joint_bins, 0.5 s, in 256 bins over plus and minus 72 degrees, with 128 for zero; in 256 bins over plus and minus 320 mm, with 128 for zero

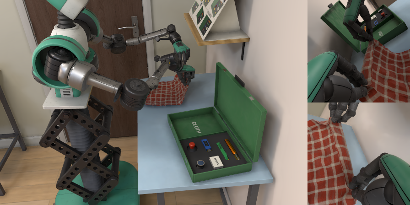R joints 70 18 -79 87 45 -53 28, 536 98 139, 12 5 -99, 70 70 12, 0, tips 13 41 124, 24 50 125, 6 53 126, -10 43 56, -22 42 51. L joints 37 41 -13 73 93 -83 -73, 542 280 150, 13 -27 -95, -27 91 -30, 0, tips 15 -39 125, 23 -53 126, 7 -54 126, -10 -43 56, -22 -42 51. Torso joints 296. Base. Camera 363 -1170 855, 0 84 -54, 100 -4 -7

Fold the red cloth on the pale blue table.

128 124 128 120 121 132 130 0 128 128 128 128 128 128 128 128 128 128 128 128 128 128 128 136 122 127 113 128 129 118 0 128 128 128 128 128 128 128 128 128 128 128 128 128 128 128 128 128 128 128
